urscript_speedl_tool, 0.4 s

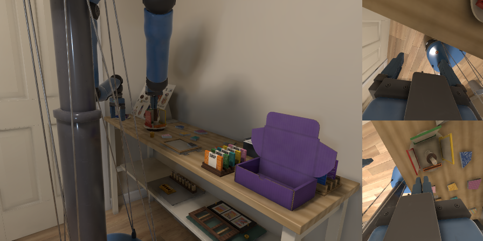R -159 256 1410, -4 100 7, 89 0 46, 7. L -383 331 1427, 0 100 0, 74 0 -67, 94. Base. Camera 1253, 0 23 97, 100 -2 0

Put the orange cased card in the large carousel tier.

speedl(in_tool([-0.237, 0.115, -0.027, -0.06, 0.01, 0.85]), a=5) # right
rq_move(231) # right
speedl(in_tool([0.000, 0.000, 0.000, 0.00, 0.00, 0.00]), a=5) # left
rq_move(0) # left
set_base([0.000, 0.000, 0.000])
